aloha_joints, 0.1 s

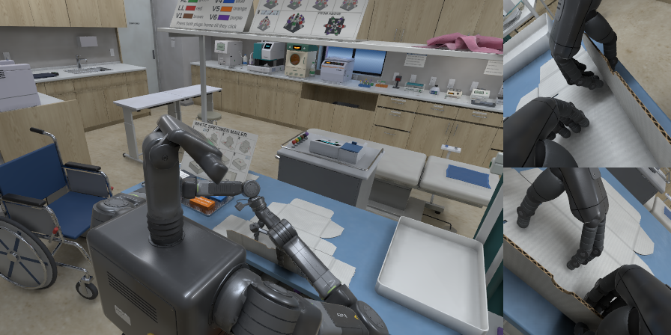R joints 51 28 -63 116 28 -93 61, 436 -59 25, -6 0 -100, 99 12 -6, 10, tips 17 38 120, 20 62 124, 4 63 123, -12 65 121, -27 67 108. L joints 74 28 -82 74 107 -61 -49, 500 44 17, -9 -3 -100, -5 100 -3, 81, tips 16 1 124, 21 -94 125, 4 -95 125, -13 -95 121, -28 -96 107. Torso joints 307. Base. Camera -287 -373 788, 75 48 -45, 56 -83 4
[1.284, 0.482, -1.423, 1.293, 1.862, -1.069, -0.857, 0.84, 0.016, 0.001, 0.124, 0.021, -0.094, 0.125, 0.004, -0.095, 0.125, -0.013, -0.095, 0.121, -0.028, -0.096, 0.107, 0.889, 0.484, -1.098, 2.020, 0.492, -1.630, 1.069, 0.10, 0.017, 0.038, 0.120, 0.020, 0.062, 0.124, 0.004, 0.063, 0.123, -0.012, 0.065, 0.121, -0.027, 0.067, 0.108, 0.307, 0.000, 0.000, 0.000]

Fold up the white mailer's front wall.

[1.270, 0.475, -1.432, 1.276, 1.861, -1.072, -0.866, 0.68, 0.016, -0.004, 0.125, 0.021, -0.094, 0.125, 0.005, -0.093, 0.127, -0.013, -0.095, 0.121, -0.028, -0.096, 0.107, 0.880, 0.486, -1.099, 2.010, 0.488, -1.614, 1.066, 0.00, 0.016, 0.042, 0.118, 0.020, 0.062, 0.124, 0.004, 0.063, 0.123, -0.012, 0.065, 0.121, -0.027, 0.067, 0.108, 0.307, 0.000, 0.000, 0.000]
